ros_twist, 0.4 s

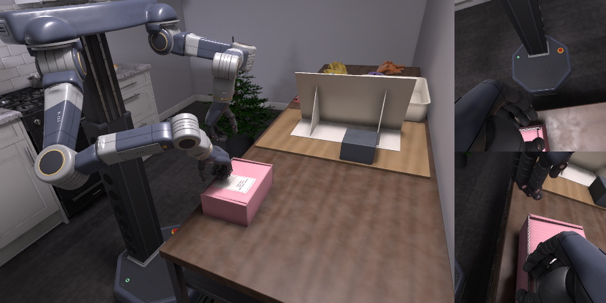R 439 -76 100, -25 0 -97, 27 96 -7, 24, tips 15 27 124, 21 67 125, 4 67 125, -12 65 121, -28 69 109. L 425 72 177, 31 35 -88, 83 35 43, 24, tips 15 -27 124, 21 -66 125, 4 -67 125, -13 -67 121, -28 -69 109. Base. Camera 894 -645 587, -49 72 -49, 85 52 -8

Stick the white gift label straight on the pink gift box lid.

right_twist: {linear: {x: -0.010, y: -0.113, z: 0.126}, angular: {x: 0.00, y: 0.00, z: 0.00}}
right_gripper: {position: 0.051}
right_thumb: {thumb_x: 0.000, thumb_y: -0.015, thumb_z: 0.000}
right_index: {index_x: 0.000, index_y: 0.015, index_z: 0.000}
right_middle: {middle_x: 0.000, middle_y: 0.017, middle_z: 0.000}
right_ring: {ring_x: 0.001, ring_y: 0.017, ring_z: 0.001}
right_little: {little_x: 0.001, little_y: 0.016, little_z: 0.000}
left_twist: {linear: {x: -0.007, y: 0.081, z: 0.056}, angular: {x: -0.07, y: 0.27, z: 0.61}}
left_gripper: {position: 0.050}
left_thumb: {thumb_x: 0.000, thumb_y: 0.015, thumb_z: 0.000}
left_index: {index_x: 0.000, index_y: -0.015, index_z: 0.000}
left_middle: {middle_x: 0.000, middle_y: -0.015, middle_z: 0.000}
left_ring: {ring_x: 0.000, ring_y: -0.015, ring_z: 0.000}
left_little: {little_x: 0.000, little_y: -0.014, little_z: 0.000}
cmd_vel: {linear: {x: 0.000, y: 0.000}, angular: {z: 0.000}}
